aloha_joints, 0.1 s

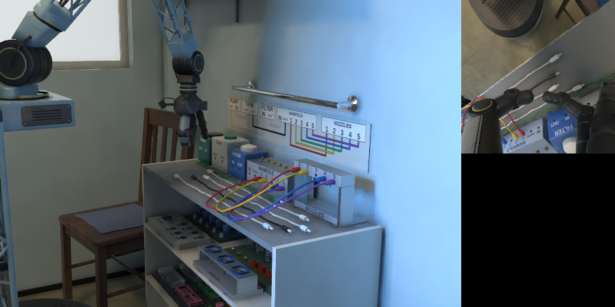R joints 38 37 33 126 137 -31 162, 563 -91 135, -2 -2 -100, 67 74 -3, 14, tips 0 -20 158, 30 122 159, 0 18 160, -30 124 157. Torso joints 539. Camera -269 -1702 491, 52 83 -21, 85 -53 0
[0.659, 0.640, 0.584, 2.195, 2.385, -0.539, 2.823, 0.09, 0.000, -0.020, 0.158, 0.030, 0.122, 0.159, 0.000, 0.018, 0.160, -0.030, 0.124, 0.157, 0.539]

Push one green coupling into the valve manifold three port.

[0.648, 0.644, 0.585, 2.191, 2.385, -0.545, 2.846, 0.09, 0.000, -0.020, 0.158, 0.030, 0.125, 0.156, 0.000, 0.018, 0.160, -0.030, 0.124, 0.157, 0.540]
